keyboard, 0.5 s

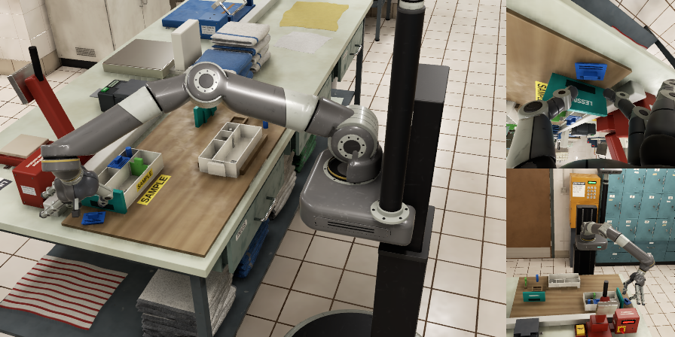R -513 984 1332, -4 87 50, -100 0 -8, 45, tips 0 -35 176, 30 122 159, 0 33 178, -30 122 159. Base. Camera 1946, -3 56 83, 100 5 0

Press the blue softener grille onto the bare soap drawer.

> d1 f31
